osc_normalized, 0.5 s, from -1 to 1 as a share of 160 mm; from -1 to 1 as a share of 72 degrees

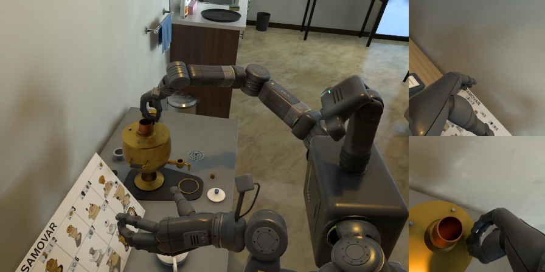R 653 -314 284, 0 0 -100, 94 -35 0, 22, tips 15 27 124, 24 64 125, 6 64 125, -10 40 64, -21 39 58. L 492 242 465, 73 -64 -24, -66 -75 -1, 96, tips 15 12 123, 21 -106 124, 4 -106 125, -13 -107 122, -28 -104 102. Base. Camera 362 611 921, 8 -80 -60, -99 -14 6

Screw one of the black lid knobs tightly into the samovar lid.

[0.038, -0.001, 0.000, 0.000, 0.003, 0.059, 0.86, 0.000, 0.010, -0.003, -0.001, -0.015, 0.002, 0.000, -0.006, 0.000, 0.001, -0.001, -0.026, -0.001, 0.000, -0.017, -0.002, 0.000, 0.001, 0.000, 0.000, 0.000, -1.00, 0.000, 0.000, 0.000, 0.000, 0.000, 0.000, 0.000, 0.000, 0.000, 0.000, 0.000, 0.000, 0.000, 0.000, 0.000, 0.000, 0.000, 0.000]
